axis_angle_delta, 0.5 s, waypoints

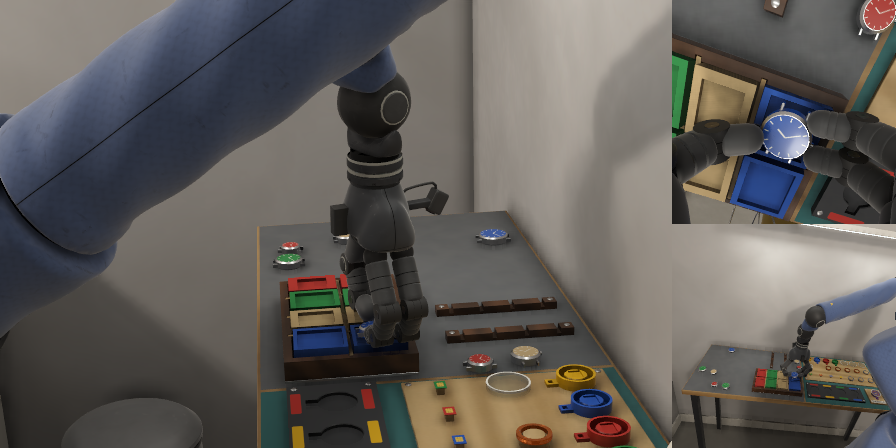R 584 -187 40, 2 5 -100, -33 -94 -5, 31, tips 0 -27 159, 15 27 160, -15 27 160. Base. Camera -157 -1076 550, 58 75 -32, 78 -62 -5

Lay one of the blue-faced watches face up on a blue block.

position: 0.0 0.1 0.0; gripper: 4.0; thumb: 0.0 -0.5 0.0; index: 0.0 0.4 0.0; middle: 0.0 0.4 0.0
base: 0.0 0.0 0.0
